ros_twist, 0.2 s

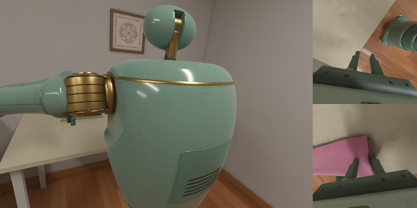R 502 -363 16, -2 15 -99, 10 -98 -15, 39. L 459 265 185, 1 0 -100, -94 -34 -1, 31. Base. Camera -364 300 564, 80 -51 -31, -50 -86 11

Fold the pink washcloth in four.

right_twist: {linear: {x: 0.000, y: 0.010, z: -0.002}, angular: {x: 0.09, y: -0.02, z: 0.03}}
right_gripper: {position: 0.035}
left_twist: {linear: {x: 0.000, y: 0.000, z: 0.000}, angular: {x: 0.00, y: 0.00, z: 0.00}}
left_gripper: {position: 0.031}
cmd_vel: {linear: {x: 0.000, y: 0.000}, angular: {z: 0.00}}
